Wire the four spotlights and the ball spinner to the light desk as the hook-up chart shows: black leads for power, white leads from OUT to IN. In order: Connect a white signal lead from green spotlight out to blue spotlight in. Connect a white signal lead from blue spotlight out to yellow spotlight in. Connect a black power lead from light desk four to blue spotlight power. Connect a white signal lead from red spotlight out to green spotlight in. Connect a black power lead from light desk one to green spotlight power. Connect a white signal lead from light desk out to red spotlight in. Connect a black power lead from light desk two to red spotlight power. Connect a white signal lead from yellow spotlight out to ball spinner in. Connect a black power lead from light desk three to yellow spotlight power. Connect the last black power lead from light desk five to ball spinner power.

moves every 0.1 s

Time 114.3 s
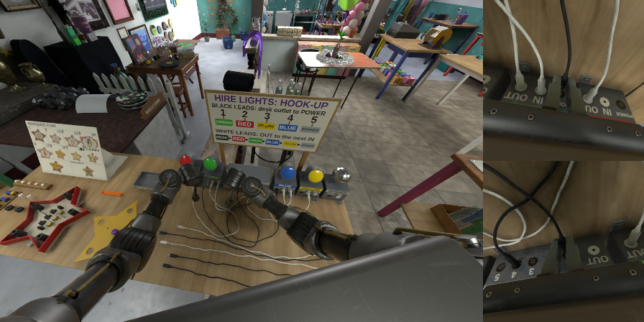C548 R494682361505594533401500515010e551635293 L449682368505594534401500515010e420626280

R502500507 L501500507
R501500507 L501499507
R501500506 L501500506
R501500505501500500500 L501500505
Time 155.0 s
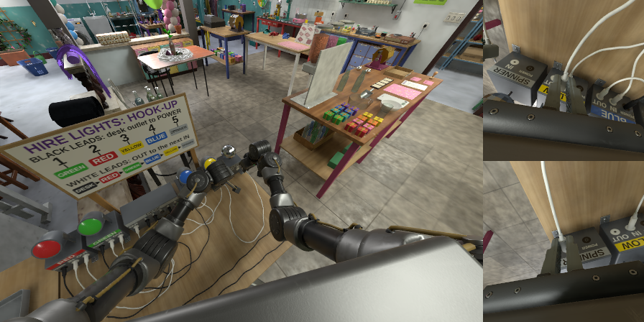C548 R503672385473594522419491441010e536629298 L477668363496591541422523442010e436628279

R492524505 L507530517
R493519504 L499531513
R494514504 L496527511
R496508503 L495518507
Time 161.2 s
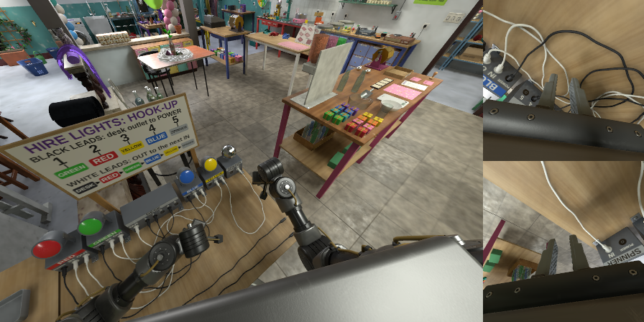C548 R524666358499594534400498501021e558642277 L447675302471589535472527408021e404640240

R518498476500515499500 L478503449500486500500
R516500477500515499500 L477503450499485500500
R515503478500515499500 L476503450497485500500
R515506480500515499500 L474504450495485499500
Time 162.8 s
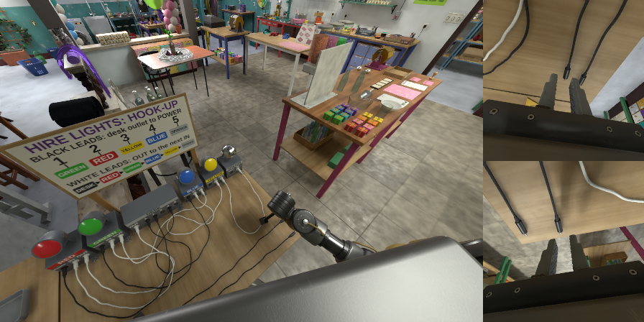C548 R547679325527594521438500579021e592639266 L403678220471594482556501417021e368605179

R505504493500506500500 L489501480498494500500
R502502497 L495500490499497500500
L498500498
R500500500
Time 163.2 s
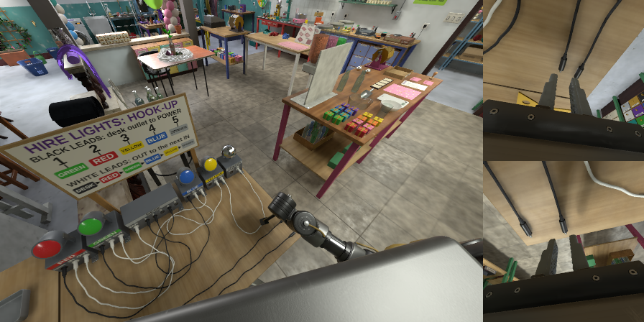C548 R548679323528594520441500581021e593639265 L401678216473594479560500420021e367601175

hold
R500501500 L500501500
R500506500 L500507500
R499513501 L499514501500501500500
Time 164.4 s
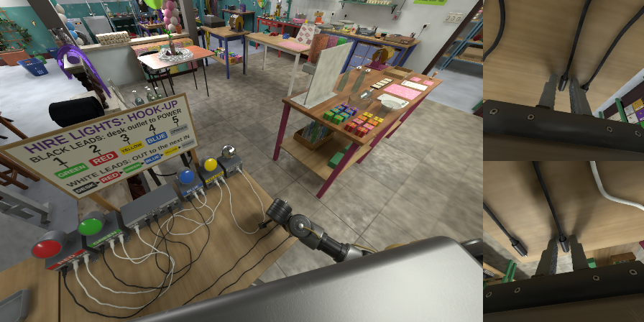C548 R547691324528594520441500581021e593639265 L400691217472594480559500419021e375608173

hold
R500500500499500500479 L500500500500500500479
hold
hold
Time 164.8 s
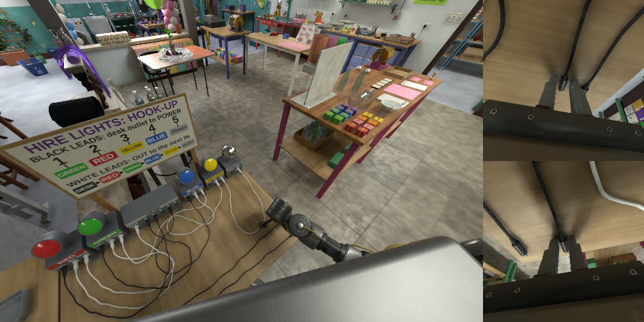C548 R547691324528594520441501581011e592639264 L400691217472594480559500419014e375608173

hold
hold
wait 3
R500496500502500501500 L500496501
R499491500504500501500 L501491501500500501500
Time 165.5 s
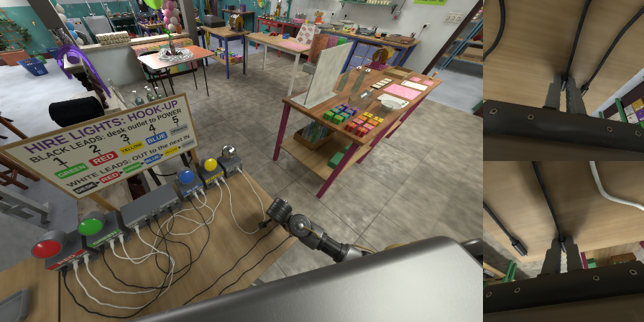C548 R547690324527594521441499581010e593639264 L400690217472594480559500419010e374608173

R496485502506498501500 L501485505501502502500
R491480505507496501500 L500481511501504502500
R483480511507492500500 L497480521501508502500
R476482517507488500500 L496481531501512502500e491505522
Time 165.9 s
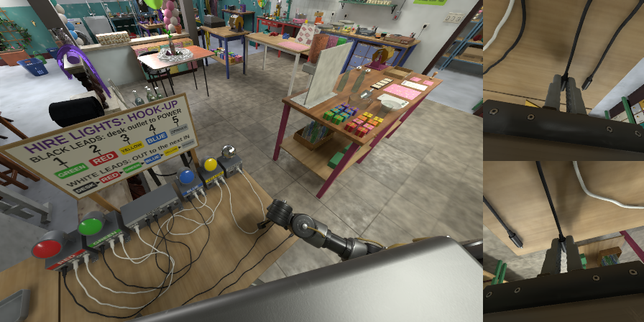C548 R543682326525591532436491576010e597636271 L400683222468593484553503415010e366605181

R470484521506486500500 L495484540501515502500e496511523
R466485523506484500500 L495485545501516501500e500514522
R464486524507483500500 L494485546501517501500
R464486524507483500500 L494485546501518502500
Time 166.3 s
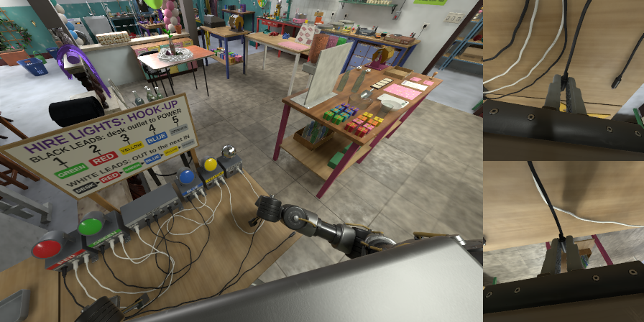C548 R529676336517587546420485558010e592634283 L398676241463593493531506405010e366610190

R464485523506483500500 L494486547501518502500
R465486523506483500500 L495486547501518502500
R465486523507482500500 L494486547501517502500
R465485522507482500500 L495486546502517502500
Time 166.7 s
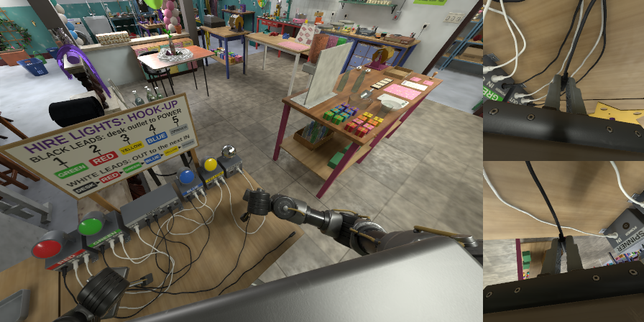C548 R514670346504582557408481534010e586631294 L396670261460591505505507400010e367616200

R465486521505483499500 L497487545502518502500
R466488518504483499500 L500488543501518501500
R468492513503483498500 L504492539500518501500
R471495509501482496500 L509496536499518501500
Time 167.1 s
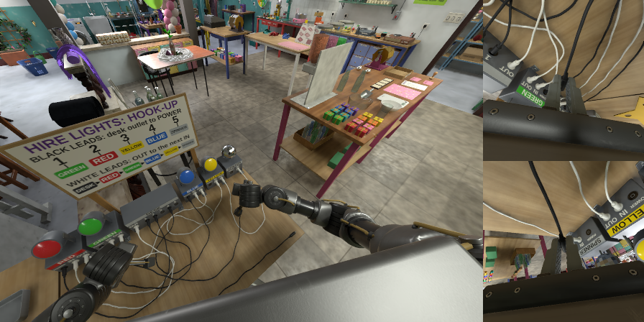C548 R499665354491579561402482508010e579629300 L396665279461591516478508403010e370622210

R472497505500482496500 L513498535499518501500e511513523
R474499503499483495500 L514499534499518500500e512513522
R474500503498483495500 L514500533499518500500
R474500502498482495500 L514500532499518500500
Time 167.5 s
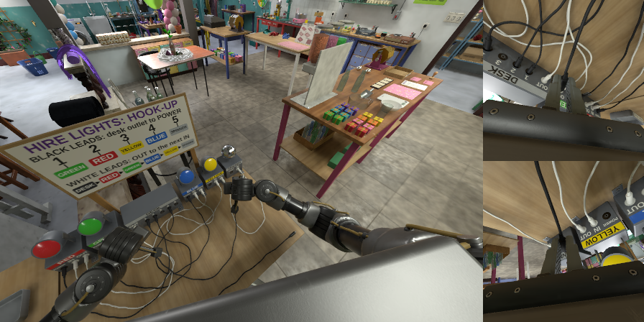C548 R487664356481581556402489482010e567633297 L401664294466591524453506412010e376628219

R474500502499482495500e472501500 L514500532499518500500
R474500503499483494500e471497504 L515500533499518500500
R475500503498483494500e469496503 L515500533499518501500
R475501502498483495500e470495504 L514501532498517501500
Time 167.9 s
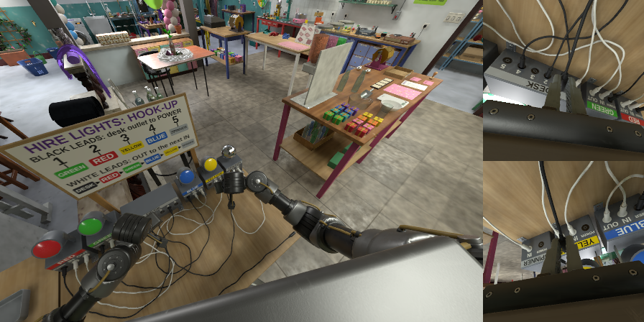C548 R476665357474584548410496457010e555633297 L408665308473591530431504428010e386634227

R476506503497485495500 L512507528498515500500
R479512503495489494500 L509514524498511500500
R483522503493493493500 L505523519498507500500
R486530504492496493500 L501530515497504499500
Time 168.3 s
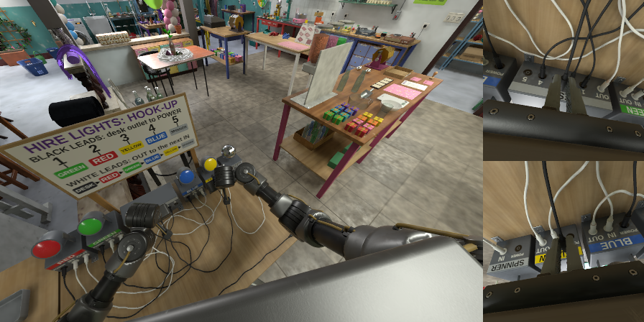C548 R467670359474589537419500442010e543629302 L412671319478592531420501441010e398639233

R489530506492499494500 L498530512497501499500
R491525506494500496500 L497525510498500500500
R494516505496500498500 L497516507499500500500
R497507504 L498508504
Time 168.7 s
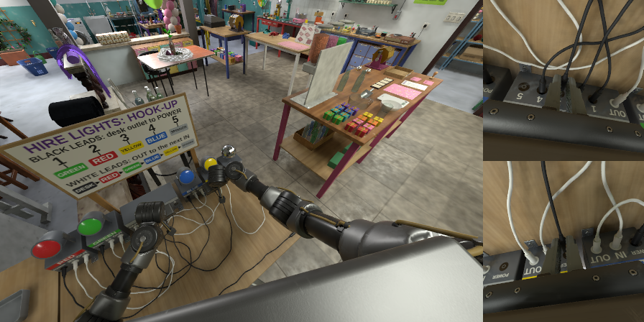C548 R463681361479594528420500441010e536623306 L411681324480594528419500442010e408642234

R499502502 L499503501
hold
hold
hold
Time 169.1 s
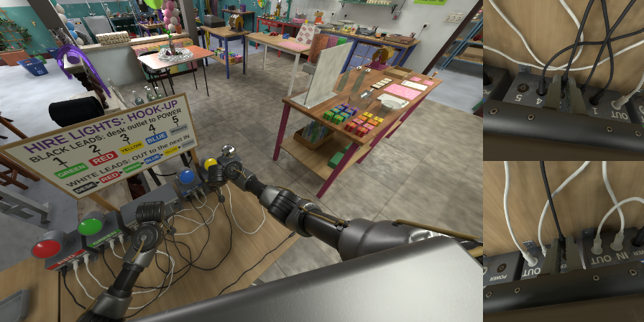C548 R462682362479594527419500441010e535623307 L411682324480594528419500442010e409643234

R499501503500501499500 L498500502
R498501505 L496499503499499500500
R496500506 L496499505
R495500505 L495500506
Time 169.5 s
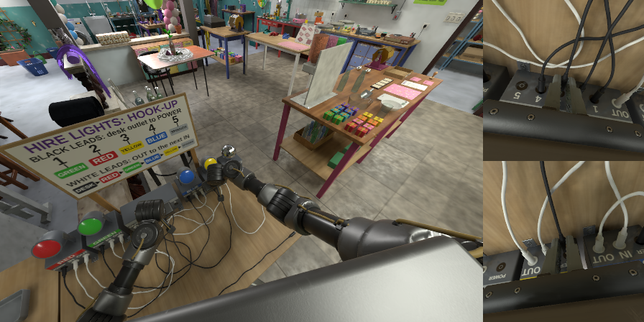C548 R461682363480594528419500441010e534621308 L409682326479594527419500441010e409643236

R496500505 L496500506
R497500505 L496499505
hold
R498500504
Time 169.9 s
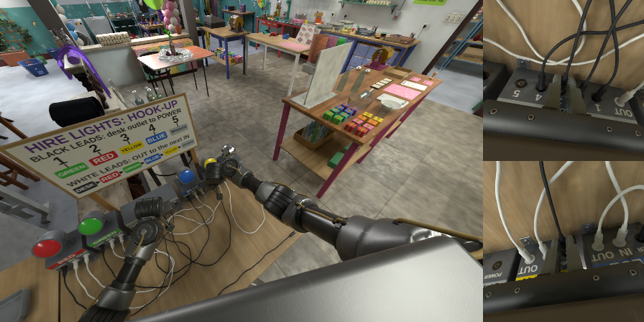C548 R460682365481594527419500441010e531619310 L408682328480594527419500441010e411643238

hold
hold
R497500506 L496500506
R495500509 L494500508
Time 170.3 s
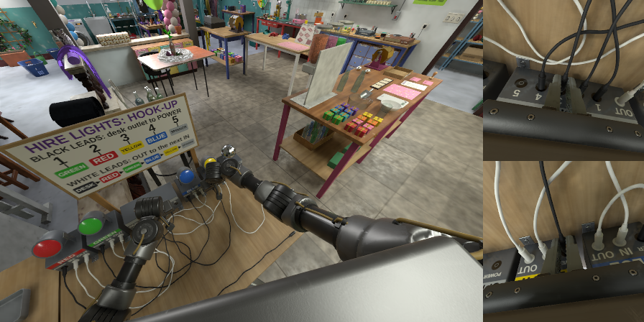C548 R459682366481594527419500441010e531619310 L408682328480594526419499441010e411643239

R493500511 L491500511
R491500513 L490500513
R491500513 L490500513
L493500509
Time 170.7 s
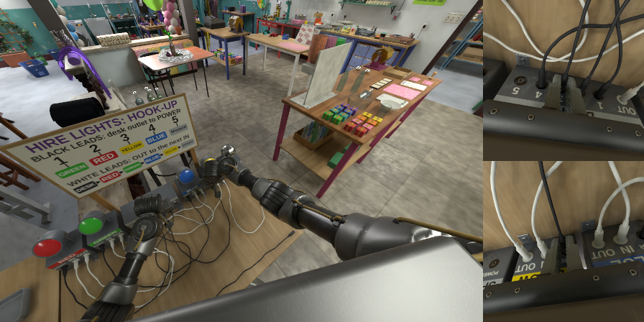C548 R458682368482595526419501441010e527616313 L406682330480595525419499441010e412643241

R496500507 L495500506
R499500503 L498500503
R501500501 L499500500
R502500499 L501500499
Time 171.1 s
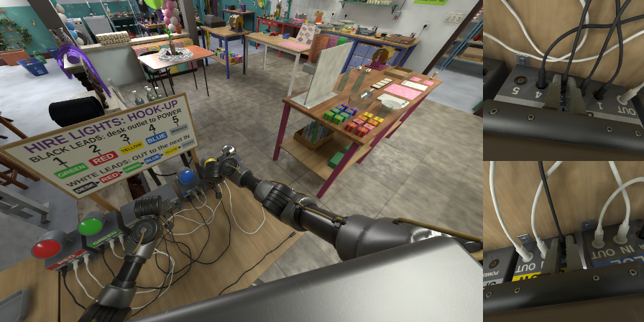C548 R459682366480594527419500441010e531618310 L407682328480594527419500441010e411643238

L501500498
R502499499
hold
hold
R501499499500500499511 L500499499500500500511
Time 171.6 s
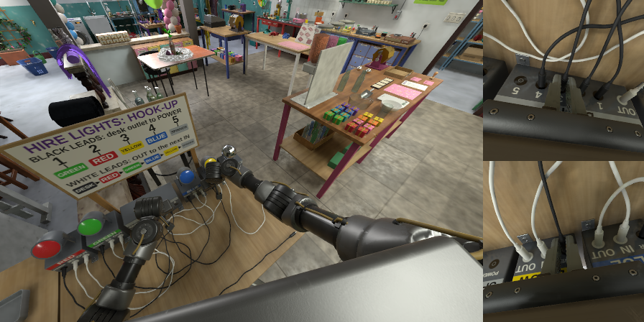C548 R459682365480594528419500441010e532619309 L408682328479594528419500441010e411643237

R501499500
L500499500
hold
R501497498 L501497499
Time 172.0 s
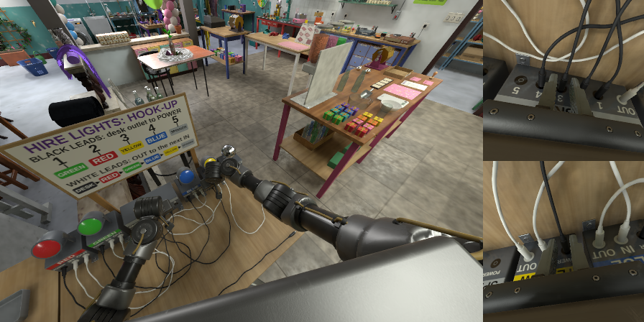C548 R459682366481594528419501441021e531618310 L407682328479594528419500441021e411643238

R502494497 L502494496
R506488494 L504488492
R510482491 L505483488
R517479486500503501500 L506481481500498500500
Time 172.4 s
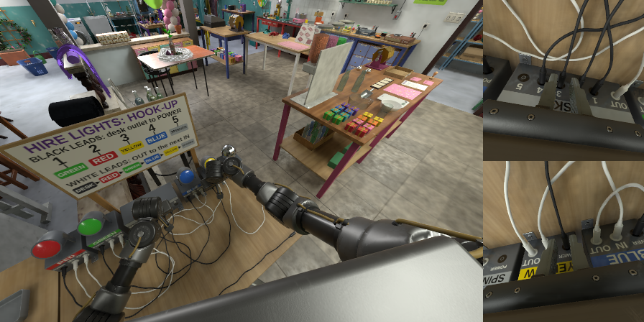C548 R462677363481594528419501441021e533621307 L409677325479594528419500441021e407642236

R524480483500506501500 L505481473500495500500
R531485481501510501500 L503487464500491500500
R535490478502514501500 L501493457500487499500
R539493476502518502500 L500497451500484499500
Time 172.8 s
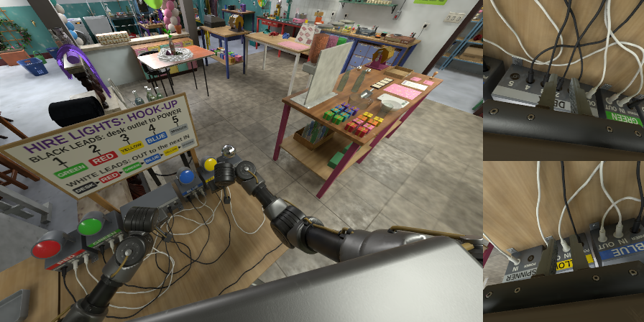C548 R474670355483593532412500453021e538632294 L410671311476594525428500431021e394638228

R540494476502519502500 L500498450499482500500
R540495476502519502500 L499500449499481500500
R540495476502519502500 L499500450500481499500
R540495475502519502500e517513464 L500500449500482499500
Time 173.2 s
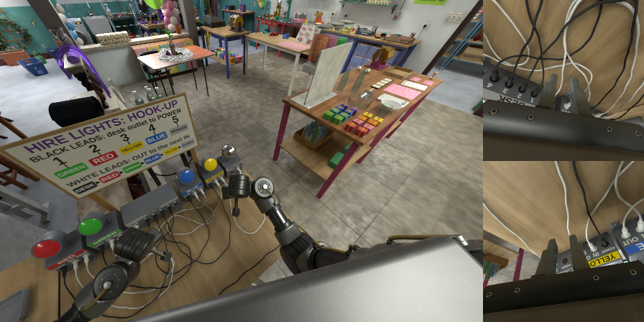C548 R491667345489591539402497479021e545641276 L410671289471594518449501414021e380630218

R540495475502519502500e518510466 L500500449499482500500
R540495475502519502500e521509469 L500500449499482500500
R540496476502519502500e523508471 L499500450499482500500
R539498477502519501500e524506474 L499501451500481500500
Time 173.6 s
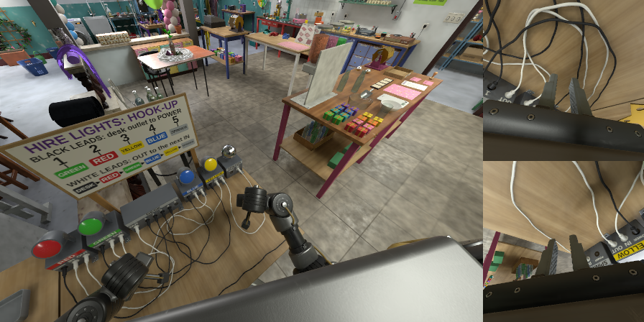C548 R508665334497590544400494507021e553645262 L409671267467594510473500404021e372623208

R537502478501519501500 L498503453500481500500
R536507479500519501500 L497505454499482500500
R535510481499519501500 L497506456499482499500
R534511482499519501500 L497507457500482499500
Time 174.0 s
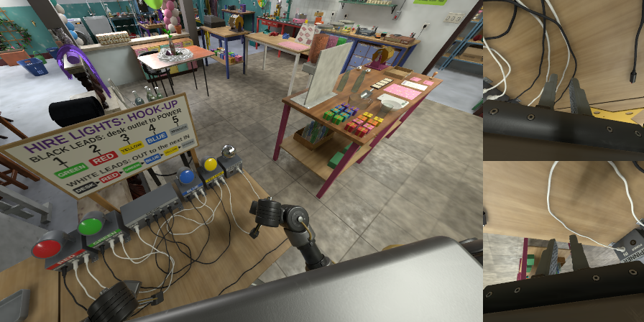C548 R524667325508590544406492534021e564646253 L408673248466594500500500400021e368616197

R533511482499519501500 L496507458500482500500
R533512481499519501500 L496507458500482500500e490479482
R533512481498519500500 L496506458499482500500e490478484
R533511482498519500500e516496481 L496506458499482500500
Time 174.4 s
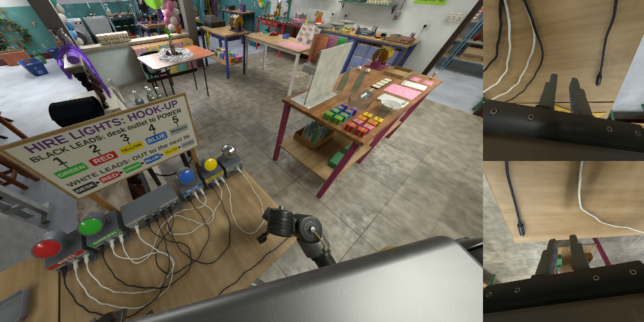C548 R538672317519591538420491560021e574645245 L406676229467594491527500404021e363607189

R532511482499518501500e516496480 L496507458500482500500
R531511482499517501500 L497506460500483500500
R529510483499517501500 L497505463500484500500
R522507487499513500500 L498504472500488500500
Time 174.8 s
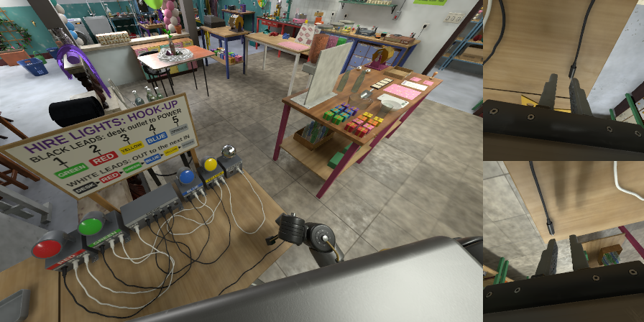C548 R551677309526592531439491579021e581643237 L404678212471594483551500414021e360598183

R514505492500508500500 L499503483500492500500
R507503497 L500501492
R502501499
hold
